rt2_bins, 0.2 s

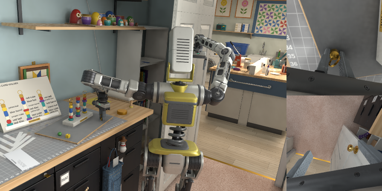R 471 -172 394, 0 0 -100, 0 100 0, 110. L 276 473 26, 0 0 -100, 71 70 0, 22. Base. Camera -1425 215 719, 96 -1 -29, 1 -100 7

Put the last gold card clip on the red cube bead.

0 128 128 128 128 128 128 0 128 129 141 128 128 148 255 128 128 128
